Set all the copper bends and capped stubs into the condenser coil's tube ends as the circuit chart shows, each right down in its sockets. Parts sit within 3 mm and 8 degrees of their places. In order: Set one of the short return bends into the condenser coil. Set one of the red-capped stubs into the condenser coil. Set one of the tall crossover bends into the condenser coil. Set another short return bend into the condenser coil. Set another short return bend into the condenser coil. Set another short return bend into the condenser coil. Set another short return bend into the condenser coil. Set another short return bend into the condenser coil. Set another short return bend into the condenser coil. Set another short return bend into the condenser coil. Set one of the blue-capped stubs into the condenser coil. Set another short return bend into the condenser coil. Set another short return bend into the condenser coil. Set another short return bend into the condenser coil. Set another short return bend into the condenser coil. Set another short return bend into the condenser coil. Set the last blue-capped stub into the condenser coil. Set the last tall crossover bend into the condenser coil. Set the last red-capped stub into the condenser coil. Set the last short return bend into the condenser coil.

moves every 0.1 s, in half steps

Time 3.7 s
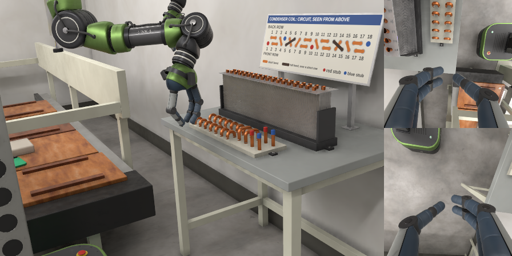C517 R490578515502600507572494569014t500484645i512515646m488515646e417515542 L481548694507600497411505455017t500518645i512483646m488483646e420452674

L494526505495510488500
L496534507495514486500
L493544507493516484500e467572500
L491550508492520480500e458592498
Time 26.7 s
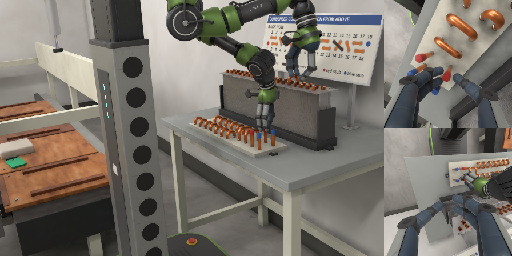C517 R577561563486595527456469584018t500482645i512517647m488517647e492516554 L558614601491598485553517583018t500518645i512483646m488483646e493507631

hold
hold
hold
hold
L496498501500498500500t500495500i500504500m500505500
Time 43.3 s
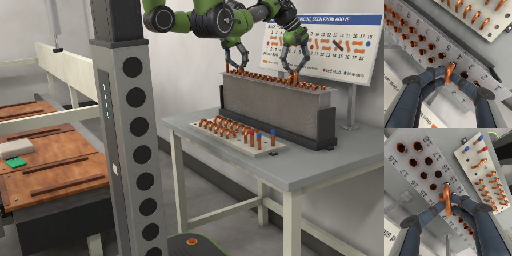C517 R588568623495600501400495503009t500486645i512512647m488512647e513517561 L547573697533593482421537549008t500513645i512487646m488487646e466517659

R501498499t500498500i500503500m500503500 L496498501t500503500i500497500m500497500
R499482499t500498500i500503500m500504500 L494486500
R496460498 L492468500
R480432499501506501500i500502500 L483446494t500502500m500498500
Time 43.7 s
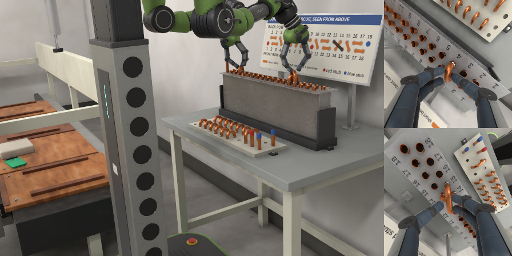C517 R588565623495600501400495503016t500483645i512516647m488516647e513517561 L547570697533593482421537549014t500515645i512485646m488485646e466517658

R460418501501514501500t500499500 L474432483501504499500i500499500
R428438504501526504500 L450438464500510497500i500499500
R402474506500538506500t500499500 L430460445499518499500t500501501i500499500
R389518507500546506500 L415496435497524500500i500499500
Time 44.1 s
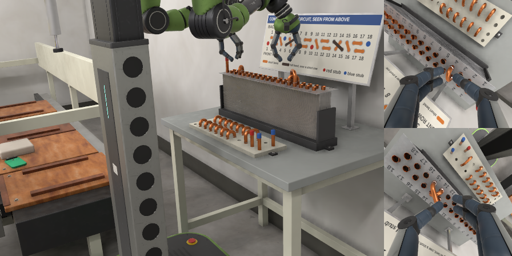C517 R578556624494600503402493517017t500482645i512517647m488517647e512517560 L539562692532592480424538553016t500517645i512484646m488484646e460517655

R388550506500552506500 L412532432497528500500
R396574506500552506500 L420564438496530498500t500501500
R404590505501552507500 L430584445496530498500
R415600505501552507500 L441600454497530497500
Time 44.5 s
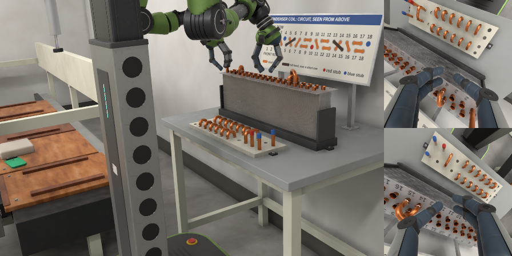C517 R562567626492600505410490543018t500482645i512517647m488517647e508518556 L527571683529592473433539563018t500518646i512483646m488483646e447517648

R422606504503554506500 L450610461499528499500
R429612503503554506500 L459618467499528499500
R436616502505552506500 L467620473499528499500
R446622501505552506500 L472624479497530497500
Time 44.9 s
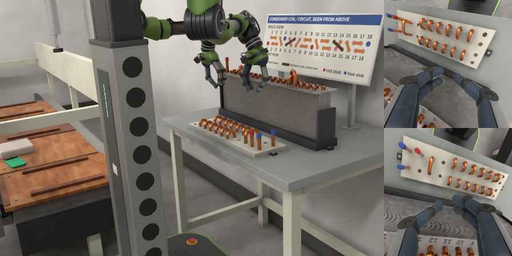C517 R551585627491599509426487566018t500482645i512517647m488517647e508518555 L521589678525591468444541572018t500518646i512483646m488484646e441516645

R455624501505552506500 L479624484497530497500
R465628500504552504500 L483624488499526499500
R472630499504548504500 L489618491499522499500
R480624499503536503500 L493606493
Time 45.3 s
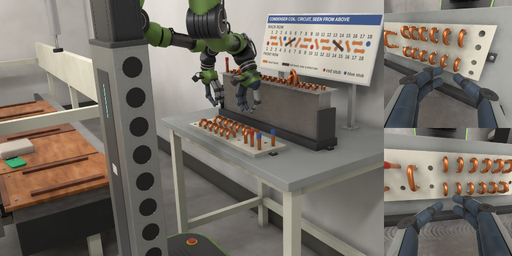C517 R545605628492599514447484583018t500482645i512517647m488517647e509517559 L518609676521591463455542579018t500518646i512483646m488484646e443516646

R486612499503524503500 L497590494500508500500
R492588500 L499570493
R494566500 L502550493
R497540500 L500530494
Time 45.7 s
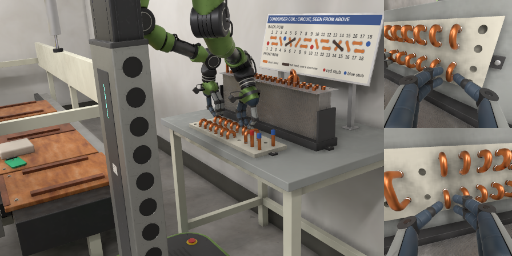C517 R544619628492598515453483587018t500482645i512517647m488517647e512517566 L518620675520591463457542580018t500518646i512483646m488484646e448517649

hold
L500504497
hold
hold
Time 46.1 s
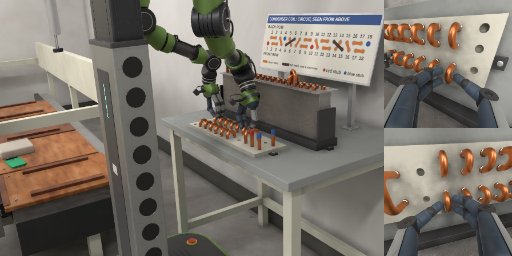C517 R544621628492598515453482587018t500482645i512517647m488517647e513517567 L519621675520591463457542580018t500518646i512483646m488484646e449517650

hold
Rt500504500i500495499m500495499 L497500500t500496500i500504500m500504500
R499498499i500494499m500494499 Lt500495500i500505500m500505500
Rt500504500i500494500m500494500 Lt500495500m500505500
Rt500504500i500495500m500495500 Lt500495500i500505500m500505500
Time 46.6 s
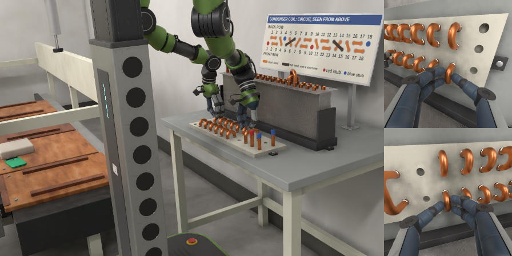C517 R544621628492598515453482587010t500485645i512512647m488512647e513517567 L518621675520591463457542580010t500514646i512487647m488487647e449517650

Rt500501500i500499500m500499500 Lt500499500i500505500m500501500
Rt500504498i500497498m500497498 Lt500497499i500502499m500502499
Rt500508496i500495497m500495497 Lt500494497i500504498m500505498
R499496499t500510496i500493497m500493497 L499498499t500490496i500506497m500508497
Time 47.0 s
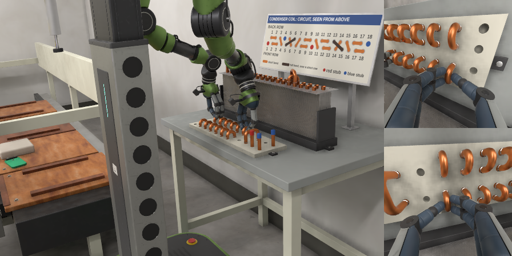C517 R544621628492598515453482587009t500486645i512512647m488511647e513517567 L518621675520591463457542580008t500514646i512488647m488488647e449517650

R499480499 L499482499t500490496i500507497
R499460499t500508497 L499458499m500508497
R500426500500494500500i500493497m500493497 L501424499499496499500i500507497
R501398501500490500500 L504394499499490499500
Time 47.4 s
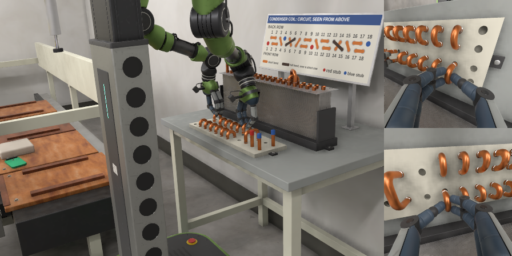C517 R544616628491598515453482586007t500487645i512511646m488511646e511517564 L518616675520591463457542580007t500512645i512488646m488488647e447517648

R506372503503482500500 L508372500497480497500
R511360506503474500500 L511358500496474498500
R518352511503470503500 L520352504496470498500
R525352515503466503500 L530350505496468498500
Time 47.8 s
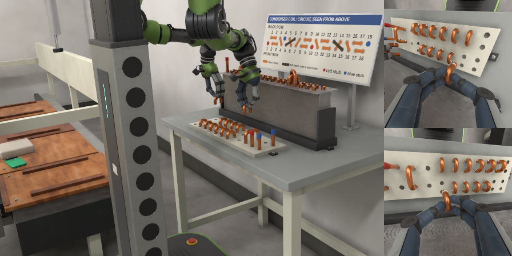C517 R545599629490598516445481581007t500487645i512511646m488511646e508518557 L520599676525590464450543575007t500512645i512488646m488488647e441516645

R536354524503466503500 L542354507496466498500
R547358530503466503500 L555358512496466496500
R562368540503466503500 L574368515496466496500
R576382549503466503500 L590384520496466496500
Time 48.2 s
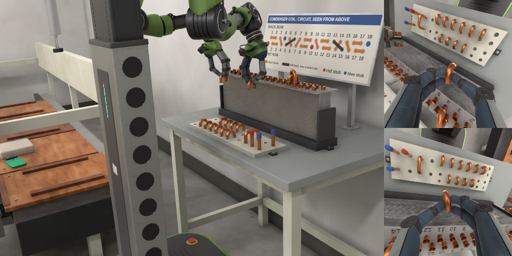C517 R552574633485598515430479568007t500487645i512511646m488511646e510517560 L528574677533589469436546562007t500512645i512488646m488488647e443516647

R594412560503466503500 L610412524496466498500
R605442566503468503500 L621442527496468498500
R600482563501474501500 L617480525497474497500
R586512554501480501500 L600512522497482497500
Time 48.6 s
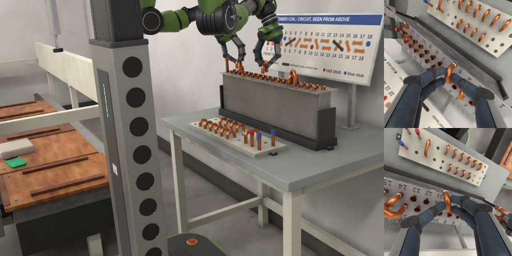C517 R567563643481597513420477555007t500487645i512511646m488511646e518515572 L546563681539588473427547550007t500512645i512488646m488488647e458518654

R555532536 L566532512499490499500
R530536518 L535536506
R511526506 L514526501
hold
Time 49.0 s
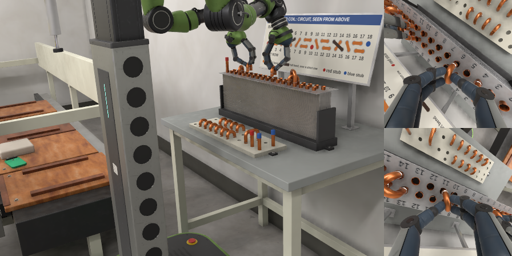C517 R575568647479597512417476551007t500487645i512511646m488511646e523514578 L554568683540588474425548546007t500512645i512488646m488488647e465517657

hold
L499502499
hold
hold
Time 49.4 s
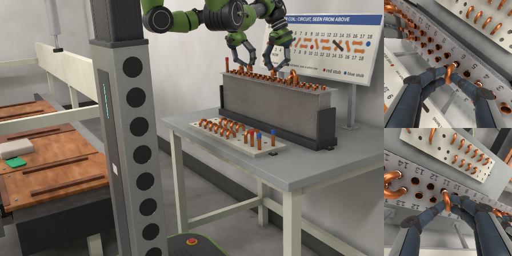C517 R575569647480597513417476551007t500487645i512511646m488511646e523514578 L555569683541588474425548546007t500512645i512488646m488488647e465517657

R497502500500502497500 L497500497506498500500
R497504500500502494500 L497502497508496500500
R496508498500502494500 L497506497
R496510498 L497510497
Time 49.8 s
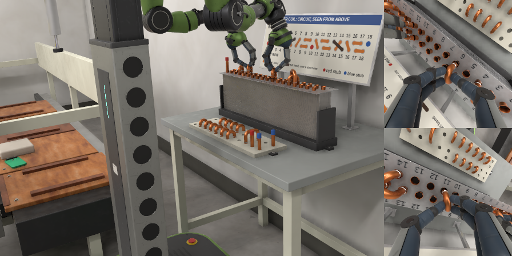C517 R575569648481597513417477552007t500487645i512511646m488511646e522514578 L555569683541588477425547546007t500512645i512488646m488488647e464517656

R497512497 L499512499
R499514499 L499514499
R500514500 L499514499
R499512499 L499512499
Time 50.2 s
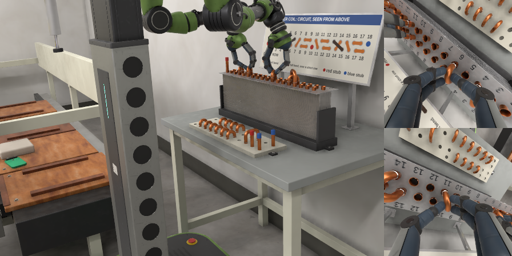C517 R575572648482598513417478552007t500487645i512511646m488511646e522514577 L555572683541589478424546546007t500512645i512488646m488488647e464517656

R499508499 L499508499
hold
hold
hold
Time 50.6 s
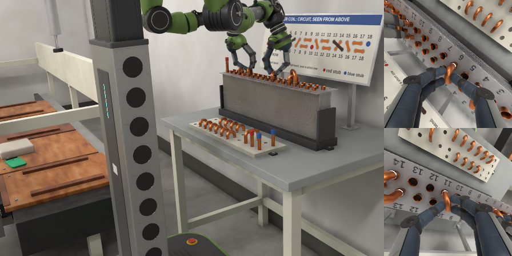C517 R575572648482598513417478552007t500487645i512511646m488511646e522514577 L555573683541588478425546546006t500512645i512488646m488488647e464517656

R502502496t500504499i500496499m500496499 L497500500t500496499i500504499m500505499
R502500496t500499500i500499500m500499500 L496500501t500501500i500501500m500501500
R502500496t500498500i500501500m500501500 Lt500502500i500499500m500499500
R502498496t500497500i500503500m500503500 L496498501t500503500i500497500m500497500
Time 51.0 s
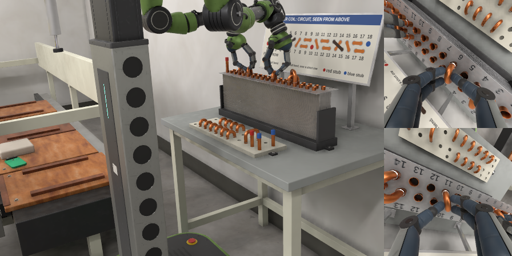C517 R575572647482598513417478552011t500485645i512513646m488513647e522514577 L554573683541589478425546546010t500514645i512487647m488487647e464517656

R502484496 L493484501t500504500i500496500m500496500
R499464496 L489466500t500503500
R483440491500504500500t500499500i500502500m500502500 L478440491501502501500
R460428483501506501500i500502500m500502500 L462428480501506501500t500501500m500499499
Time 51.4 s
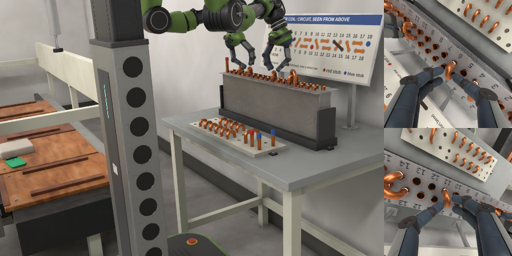C517 R574567647482598513418478553015t500483645i512515646m488515647e522514577 L553567683541589478425546547017t500517645i512483647m488483647e463517656

R426442473504514504500t500499500 L435442462504516504500t500501500
R398474464505520509500 L411474446504524507500
R385518459507526510500m500501500 L400518440503528509500
R385554459505530512500 L403554440503530509500
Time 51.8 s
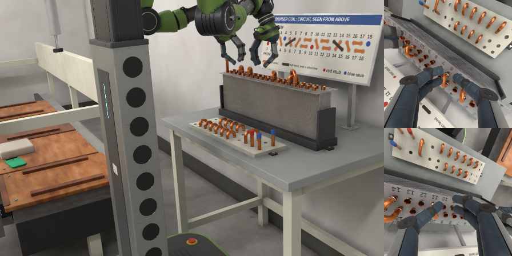C517 R560564642481597518424474560017t500483645i512516646m488517647e516516570 L540564676535590476429543556018t500518645i512483647m488483646e453518652

R398584464508530512500 L417586449505532509500
R413604469508532512500 L429606456505532509500
R430620475508530512500 L443620465505532509500
R444628478510530510500 L454628471505532509500
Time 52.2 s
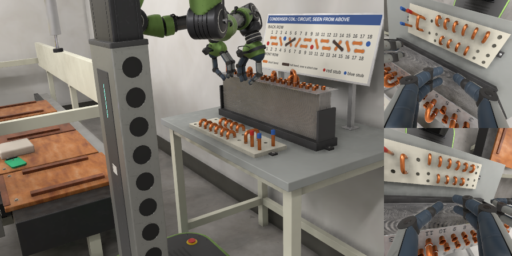C517 R547577638479595524435468569017t500483645i512516646m488517647e510517560 L530578670527592473437538567018t500518645i512483647m488483646e443517649

R455634481510530510500 L463634477507532507500
R462638483511530509500 L471636483507532507500
R472638488511530509500 L478636488508532506500
R479636489510528507500 L485632490507528504500
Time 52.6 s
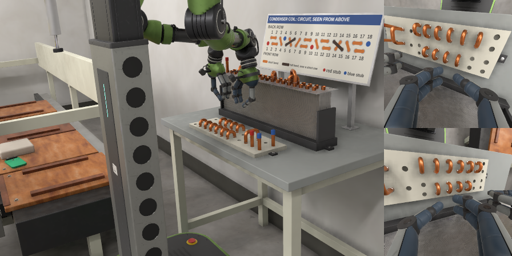C517 R541601636479592533450461577017t500483645i512516646m488517647e508518557 L524601667518594472449533580018t500518645i512483647m488483646e443517650

R488624492507520504500 L490620493506520503500
R492608497504512502500 L495604494
R494584503 L497580494
R493562504 L499560493
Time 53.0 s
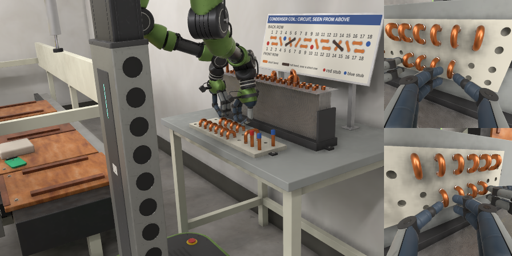C517 R540616636480591537457458580017t500483645i512516646m488517647e510517561 L524616666515595473454531583018t500518645i512483647m488483646e449517652

R496536504 L499536493
hold
hold
hold
hold
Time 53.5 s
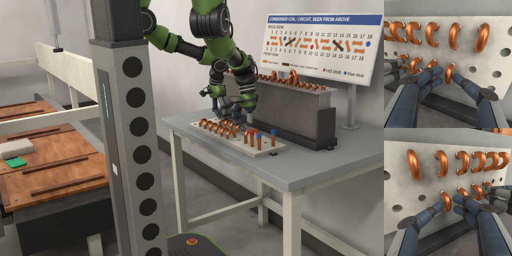C517 R539621637480591537457458580017t500483645i512516646m488517647e512517564 L524621666515595473454531583018t500518645i512483647m488483646e451517652

R499500499t500503500i500496500m500496500 L499498501500502500500t500496500i500505500m500504500
R499500499501500501500m500495500 Lt500495500i500506500
Rt500504500i500495500m500495500 Li500506500m500504500
Rt500504501i500495500m500495500 Lt500495500i500506499m500505500
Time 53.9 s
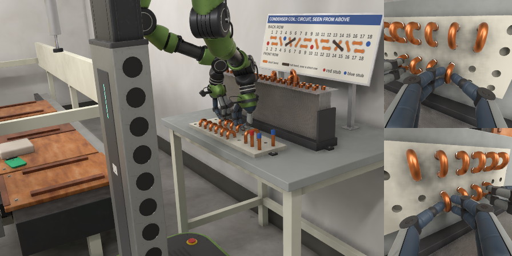C517 R539621637480591537457457580011t500485645i512513646m488513647e512517564 L524621666515595473455531584010t500514645i512487647m488486646e451517652

Ri500495500m500495500 L499500499t500501500i500501499
Rt500501499i500498499m500498499 Lt500498499i500503499m500501500
Rt500505497i500496498m500495498 Lt500494497i500505498m500503498
R499498499t500509495i500494496m500493496 L499498499t500490496i500508497m500505497
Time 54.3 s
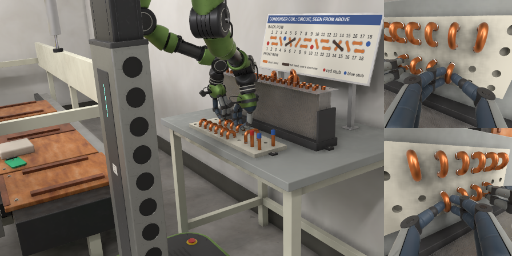C517 R539621637480590538457457579008t500487645i512511647m488511647e512517564 L524621666515595473455531584008t500513645i512488647m488488646e451517652

R499482499i500494497 L499488499t500490496i500509497m500507497
R499462499t500509496i500493497m500493497 L499474499
R502430496t500508497 L499454499
R506402495500496500500 L500434500500502500500
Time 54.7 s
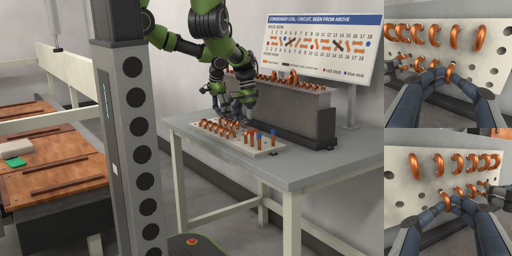C517 R539617637480590537457457580007t500488644i512511646m488511646e510517561 L524618666515595473455531584007t500512645i512489647m488488646e449517652

R516380491501490501500 L503414500500508500500
R524368488501484501500 L504400502497514500500
R536362483501480501500 L510390502497520500500
R545362480501478501500 L513386502497522500500
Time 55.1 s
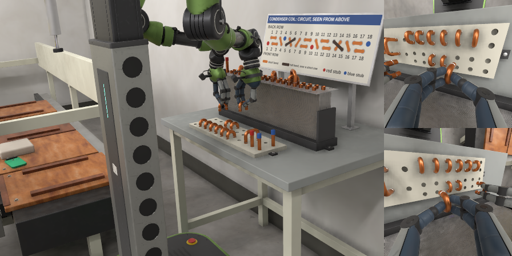C517 R543595635476590536451457576007t500487644i512511646m488511646e507518555 L525602666513595471461532587007t500512645i512489647m488488646e444517651

R555364476501476501500 L518386502497524500500
R563368474501476501500 L523386504496526498500
R572374469501476501500 L530388505496526498500
R580380466504476502500 L537390507496526498500
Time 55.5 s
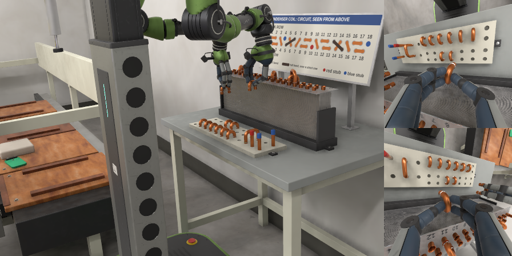C517 R552577631472590534443456569007t500487644i512511646m488511646e507518554 L528586667510594468472533590007t500512645i512489647m488488646e444517650

R588386462503476503500 L546394509499526499500
R595394458501476501500 L555400509497526500500
R602404454501476501500 L566410512497524500500
R608416452501476501500 L577420516497524500500
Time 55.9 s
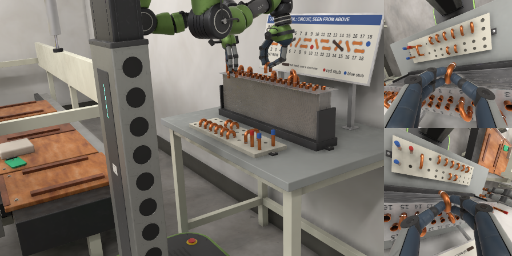C517 R566561625466589532436454561007t500487644i512511646m488511646e512517559 L536571668506594466484535593007t500512645i512489647m488488646e451517652

R616434449501476501500 L588434519496524498500
R622460446501476501500 L597452519496524498500
R616502449501478501500 L597476519497524500500
R602542454500480500500 L593498517497520500500
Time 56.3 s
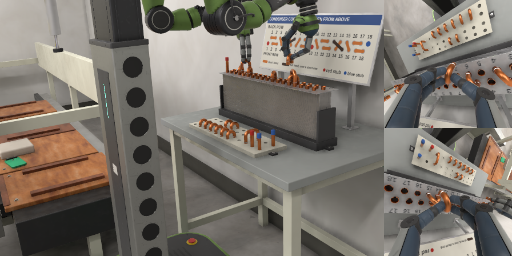C517 R586554616461588528428452551007t500487644i512511646m488511646e522516565 L552562671501593463498537593007t500512645i512489647m488488646e467517656

R573572467500484500500 L574518515499514499500
R545582478 L553530510
R522574488500494497500 L531534507
R506558495 L513530502
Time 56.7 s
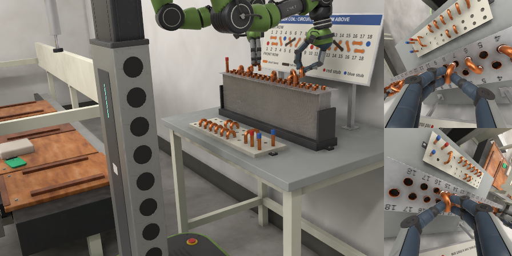C517 R594566612459587525426451546007t500487644i512511646m488511646e527515566 L561567673499593463502537593007t500512645i512489647m488488646e476515658

R500536497 L504520502
L500510500
hold
R497502500500500500500
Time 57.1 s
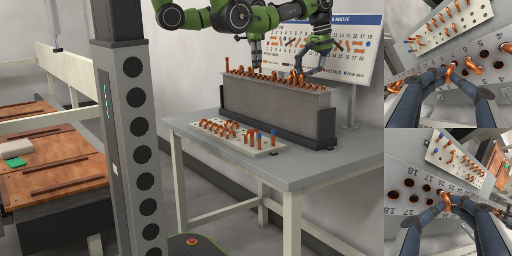C517 R594569612459588525425452546007t500487644i512511646m488511646e527515566 L561569673499593463502537593007t500512645i512489647m488488646e477515658

R497500500
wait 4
R497498500
hold
hold
R496498498501500499500 L497500500501498501500
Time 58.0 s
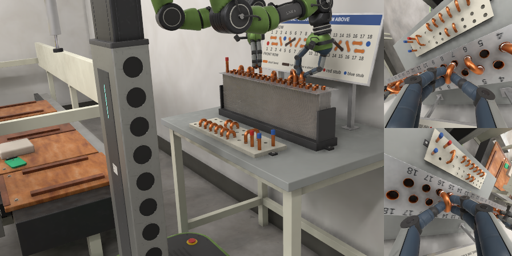C517 R594569612459588525425452546007t500487644i512511646m488511646e527515566 L561569673499593463502537593007t500512645i512489647m488488646e477515658

R496500498503500497500 L496502498503496503500
R496504498 L496506498
R497510500 L497510497
R497512500 L499514499
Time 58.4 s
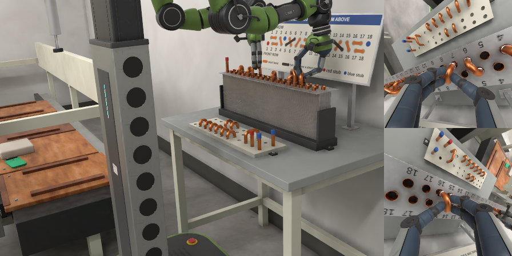C517 R594570612460588526425452545007t500487644i512511646m488511646e526515565 L561570673499593464500536593007t500512645i512489647m488488646e477515658

R497514500 L500514500
R497514500 L499514501
R497512500 L497512500
R499508499 L497508500
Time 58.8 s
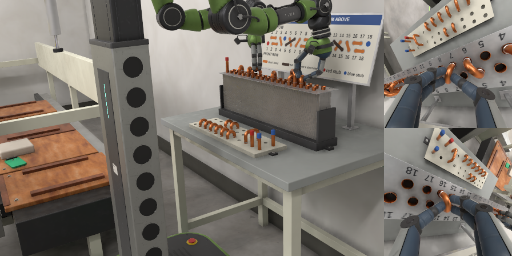C517 R594572612460588526425452545007t500488644i512511646m488511646e526515565 L561572673499593464500536593007t500512645i512489647m488488646e477515658

hold
Lt500492497i500509496
R497500500
hold
hold
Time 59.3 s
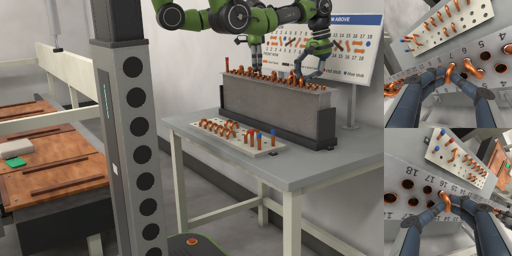C517 R594573612460588526425452545007t500488644i512511646m488511646e526515565 L561573673499593464500536593007t500512645i512489647m488488646e477515658

hold
R500498497t500506498i500495499m500494498 L499500501t500494498i500507497m500505498
R502498496t500502499i500498499m500498499 L497500503t500498499i500502499m500502499
Rt500499500i500501500m500501500 Lt500501500i500499500m500499500
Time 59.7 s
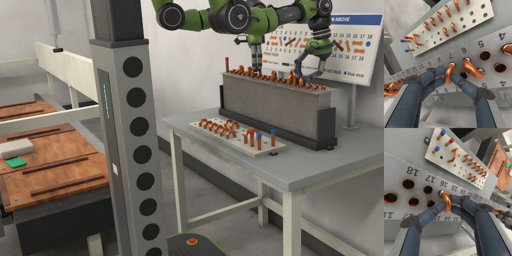C517 R594573612460588526425452545008t500487645i512512646m488512646e526515565 L561573673499593464500536593008t500513645i512488647m488487646e477515658

R500496497t500498500i500502500m500502500 L497498503t500502500i500498500m500498500
R503482497t500497500i500503500m500503500 L498486504t500504500i500497500m500497500
R502462496 L496470504
R482440498500502500500t500499500m500502500 L489446500500498500500t500502500i500497500
